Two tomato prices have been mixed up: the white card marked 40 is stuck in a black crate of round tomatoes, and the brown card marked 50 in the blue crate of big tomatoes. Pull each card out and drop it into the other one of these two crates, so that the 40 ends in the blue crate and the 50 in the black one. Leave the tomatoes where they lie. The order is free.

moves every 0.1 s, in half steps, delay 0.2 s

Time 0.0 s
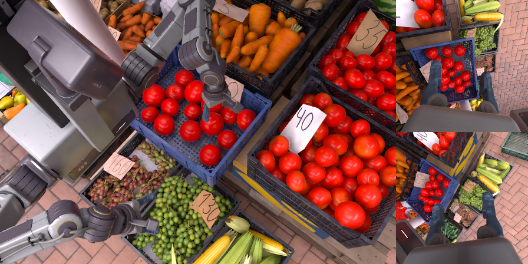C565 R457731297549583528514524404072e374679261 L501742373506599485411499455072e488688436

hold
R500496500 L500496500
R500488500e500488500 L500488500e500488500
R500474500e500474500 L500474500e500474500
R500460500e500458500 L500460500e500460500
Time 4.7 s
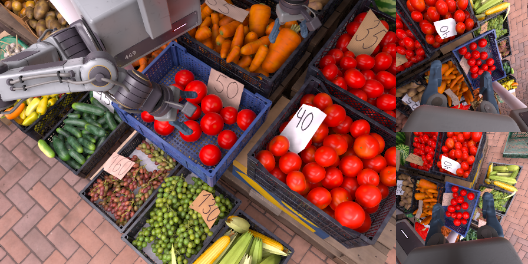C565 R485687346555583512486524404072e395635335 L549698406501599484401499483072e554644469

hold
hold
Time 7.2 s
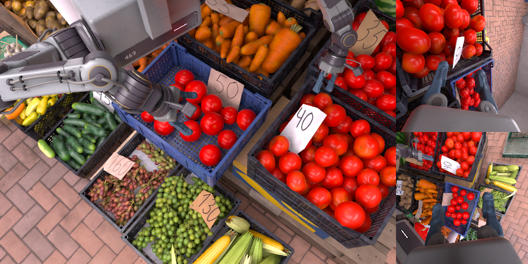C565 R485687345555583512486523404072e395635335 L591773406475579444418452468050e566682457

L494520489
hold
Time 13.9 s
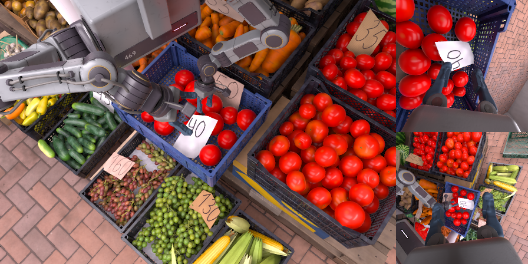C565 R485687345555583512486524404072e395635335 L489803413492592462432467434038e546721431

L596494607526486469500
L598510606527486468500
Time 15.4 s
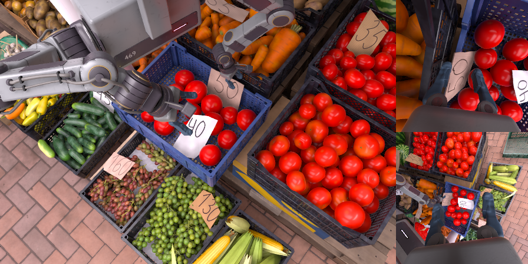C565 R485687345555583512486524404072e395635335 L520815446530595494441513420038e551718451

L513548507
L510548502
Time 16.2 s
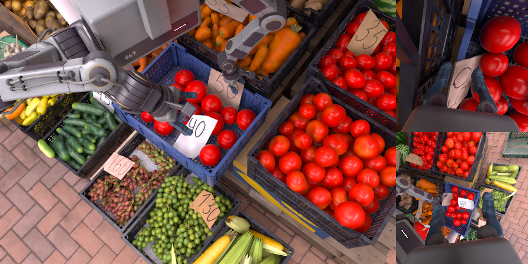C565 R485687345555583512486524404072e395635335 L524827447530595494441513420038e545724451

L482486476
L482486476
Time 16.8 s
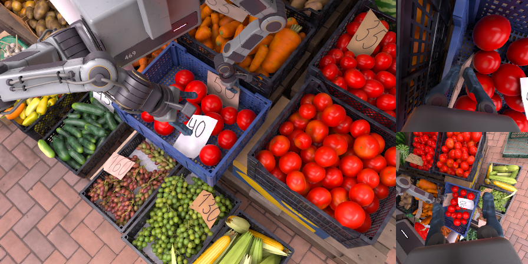C565 R485687345555583512486524404072e395635335 L520825443530595494441513420003e545724450

hold
L499488499
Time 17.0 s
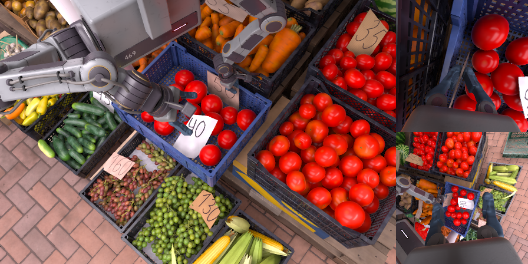C565 R485687345555583512486524404072e395635335 L520825443530595494441513420002e545724449

L497474497
L496444496
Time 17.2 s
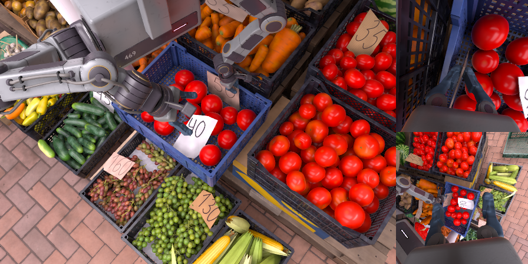C565 R485687345555583512486524404072e395635335 L520825443530595494441513420002e545724449

L499418493
L502392487499500501500
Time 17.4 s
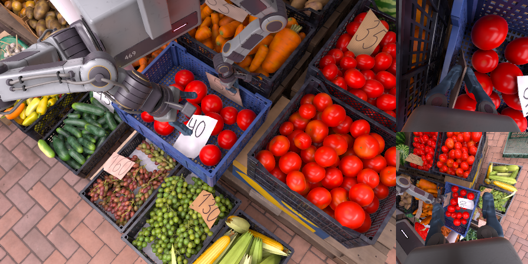C565 R485687345555583512486524404072e395635335 L520823443530595494441513420002e546723450

L509378480497500503500e558424505
L522374468494500506500e559410512
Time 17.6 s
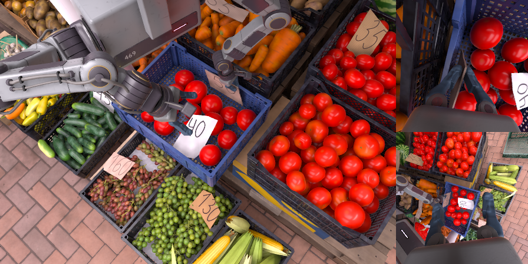C565 R485687345555583512486524404072e395635335 L520818442530595494441513420002e549720450

L535376455490500507500e555398533
L549386441487502510500e546390564
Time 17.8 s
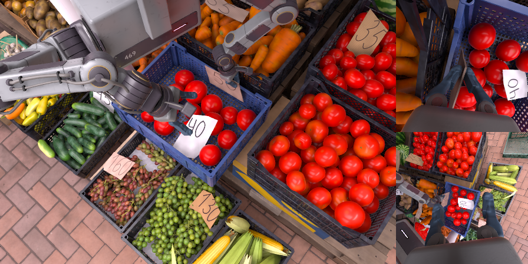C565 R485687345555583512486524404072e395635335 L520810441529595494441513420002e554714451

L560396433484502513500
L569404425481504515500
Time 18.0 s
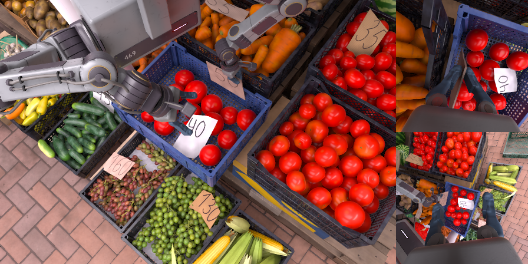C565 R485687345555583512486524404072e395635335 L522798438527596492440510420002e559706452

L575408422481504515500
L577412422481504515500
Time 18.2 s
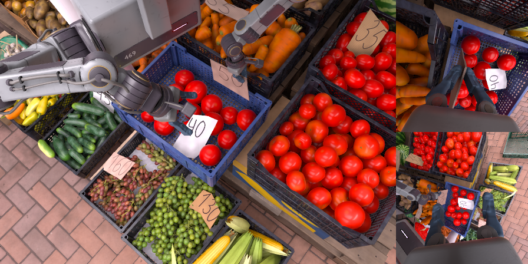C565 R485687345555583512486524404072e395635335 L527789432524596487440505420002e562697459

L580416422481502515500
L583422419481502515500
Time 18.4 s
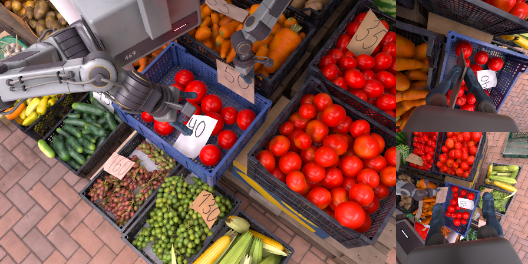C565 R485687345555583512486524404072e395635335 L533781426519596482439497421002e563689466

L587432415481502515500
L590446409481502515500
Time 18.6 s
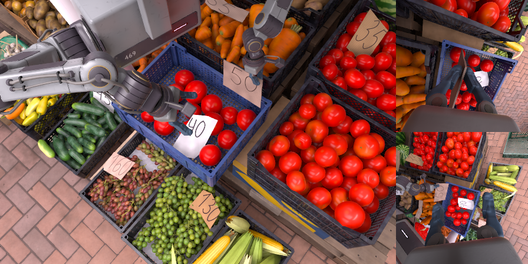C565 R485687345555583512486524404072e395635335 L539774419515596476438490422002e562684470

L593458404480502517500
L595472399480502517500
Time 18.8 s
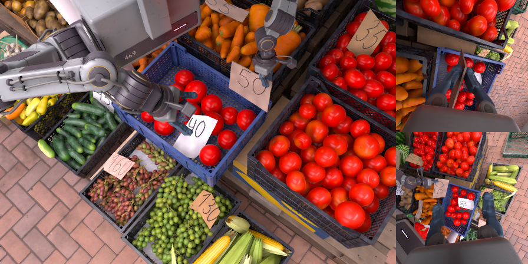C565 R485687345555583512486524404072e395635335 L546768413510595471438483423002e561681473

L596484398481504515500
L596498398480504514500
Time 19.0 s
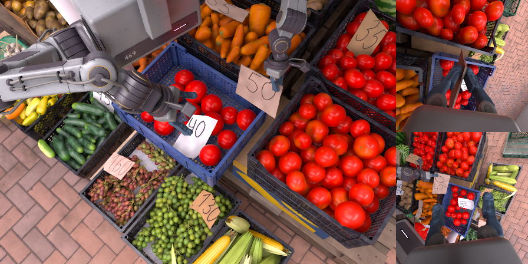C565 R485687345555583512486524404072e395635335 L553765405506594466439477425002e562679471

L596508398481504512500
L595516399481502512500
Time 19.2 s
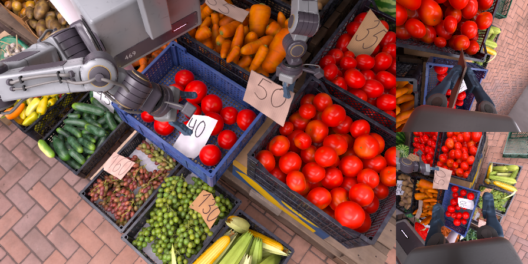C565 R485687345555583512486524404072e395635335 L561763397501592461439470426002e564679467

L593520401481502512500e510526401
L589532405483502511500e500542397
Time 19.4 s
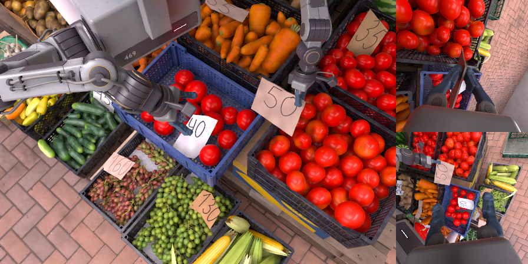C565 R485687345555583512486523404072e395635335 L569763388496590457440463429002e566679460

L583544413484502510500
L567564429489500506500
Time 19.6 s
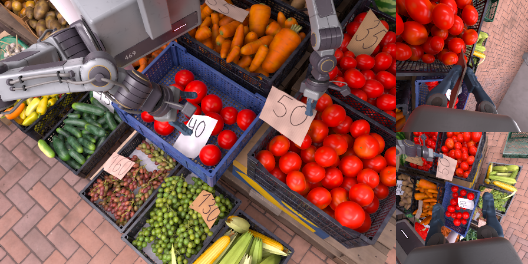C565 R485687345555583512486523404072e395635336 L577765380492588452441457431002e567680452

L552574447493500504500
L532572469496500501500
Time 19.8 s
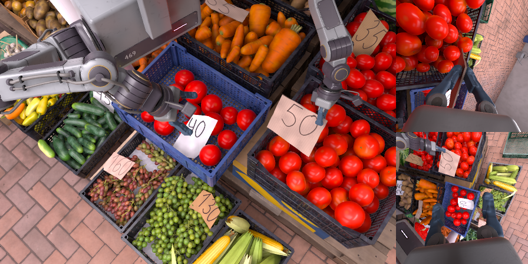C565 R485687345555583512486523404072e395635335 L584767373489585449442452434002e566684443

L516558485
L506536494
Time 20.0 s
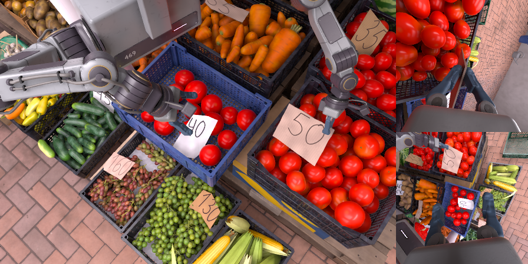C565 R485687345555583512486523404072e395635335 L589773367487583446443449435002e564690434

hold
hold
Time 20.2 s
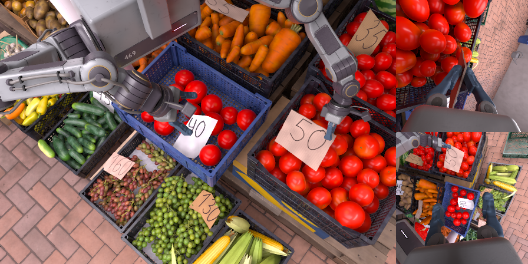C565 R485687345555583512486523404072e395635335 L591778365486583446443448436002e561695429

L501504501
hold
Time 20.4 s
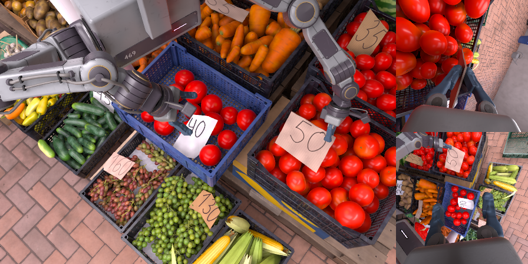C565 R485687345555583512486524404072e395635335 L591780365487583445443448436002e560697428

hold
hold
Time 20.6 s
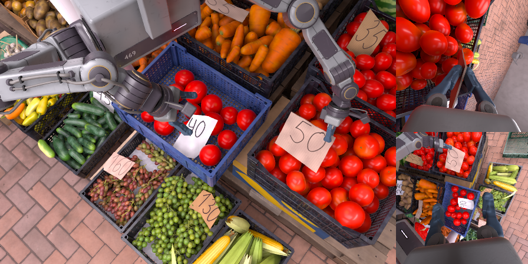C565 R485687345555583512486524404072e395635335 L591780365487583445443449436002e560697428

L500502500500500500540
L500504500500500500540
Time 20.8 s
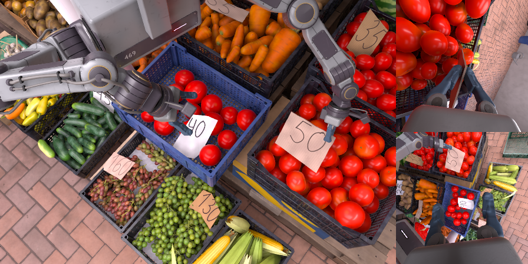C565 R485687345555583512486524404072e395635335 L591780365487583446443449436002e560698427

L500496506500500500540
L501484513500500500540
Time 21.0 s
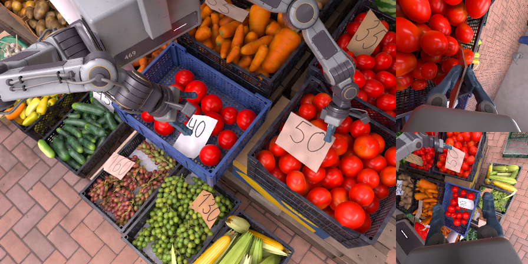C565 R485687345555583512486524404072e395635335 L591781365487583446443449436006e560698427

L501460524501500499540
L498438535504500496540
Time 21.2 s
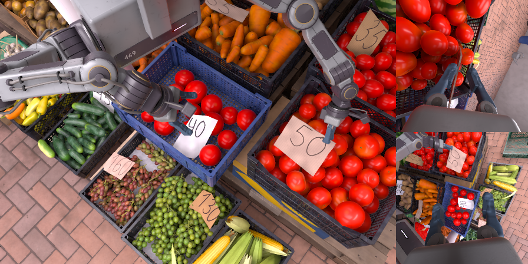C565 R485687345555583512486524404072e395635335 L591780366487583446443449436023e560698427

L485416545510500493536
L472404552513500490500
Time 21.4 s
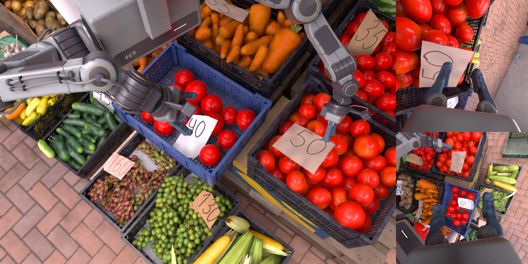C565 R485687345555583512486524404072e395635335 L592777368487583446443449435041e562695430

L461406549516502487500
L458416543517502486500
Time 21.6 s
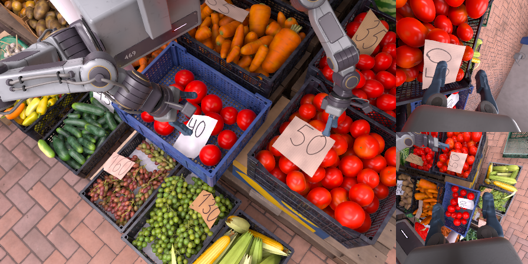C565 R485687345555583512486524404072e395635335 L591770371490585448442452434059e565689437

L466436533516502490500
L474456522510502493500
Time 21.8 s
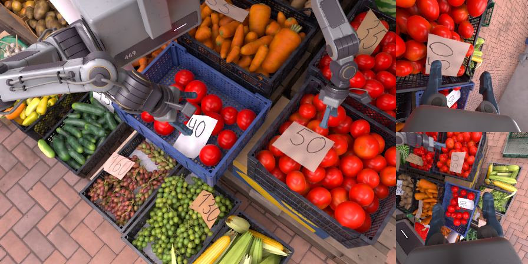C565 R485687345555583512486524404072e395635335 L588762375493587451440457432072e567682444

L486476514
L493490507504500499500
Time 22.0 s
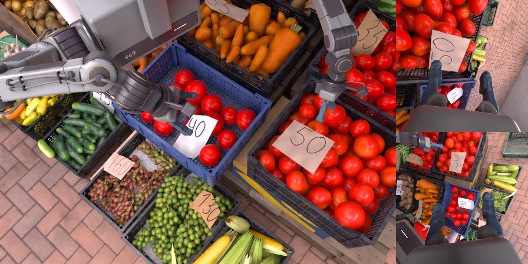C565 R485687345555583512486524404072e395635335 L585757378496589455439462431072e567678449

L499496501503500500500
hold
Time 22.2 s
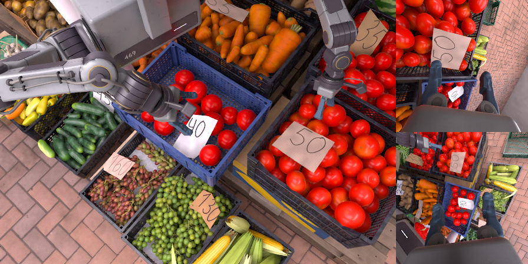C565 R485687345555583512486524404072e395635335 L584755379497590456438464430072e567676451

hold
hold
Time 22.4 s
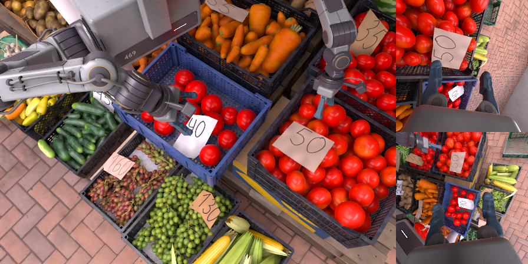C565 R485687345555583512486524404072e395635335 L583755379497590457438465430072e567676451

hold
hold
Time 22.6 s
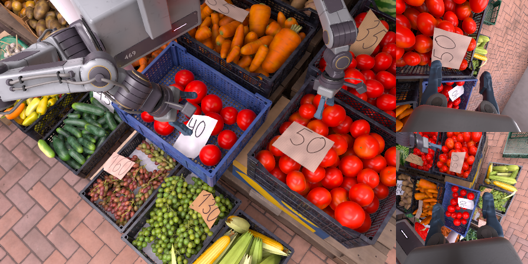C565 R485687345555583512486524404072e395635335 L583755379497590457438465430072e567676451

hold
hold
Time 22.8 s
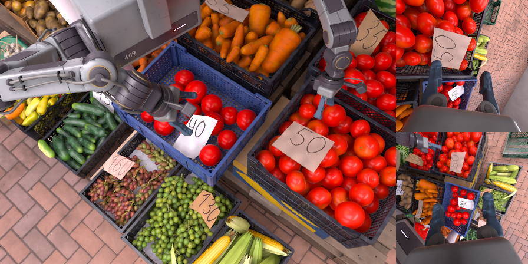C565 R485687345555583512486524404072e395635335 L583755379497590457438464430072e567676451

hold
hold
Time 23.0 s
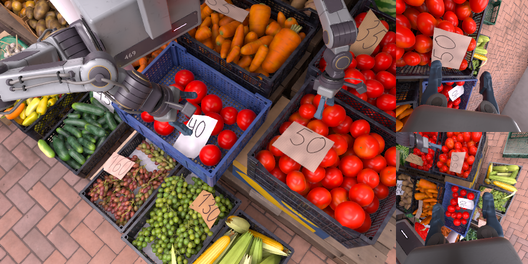C565 R485687345555583512486524404072e395635335 L583755379497590457438464430072e567676451

hold
hold
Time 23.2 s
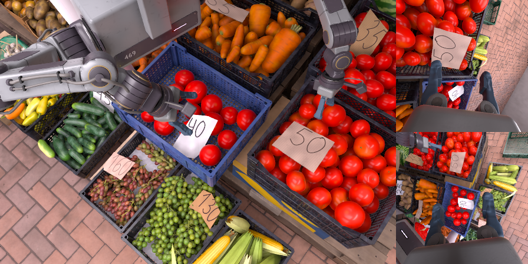C565 R485687345555583512486524404072e395635335 L583755379497590457438464430072e567676451

done
